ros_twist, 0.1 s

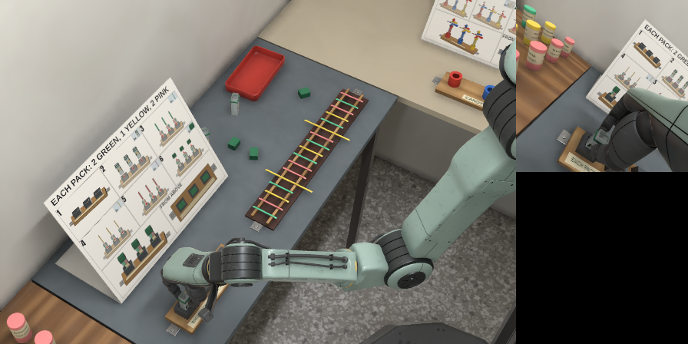R 588 296 67, 4 -1 -100, 99 -14 4, 6, tips 19 39 149, 21 74 149, 8 54 76, -13 52 68. Base. Camera 132 928 1449, 26 -57 -78, -90 -43 1

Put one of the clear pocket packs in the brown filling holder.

twist: {linear: {x: 0.000, y: 0.000, z: 0.000}, angular: {x: 0.00, y: 0.00, z: 0.00}}
gripper: {position: 0.010}
thumb: {thumb_x: 0.000, thumb_y: 0.000, thumb_z: 0.000}
index: {index_x: 0.000, index_y: 0.000, index_z: 0.000}
middle: {middle_x: 0.000, middle_y: 0.000, middle_z: 0.000}
ring: {ring_x: 0.000, ring_y: 0.000, ring_z: 0.000}
cmd_vel: {linear: {x: 0.000, y: 0.000}, angular: {z: 0.00}}
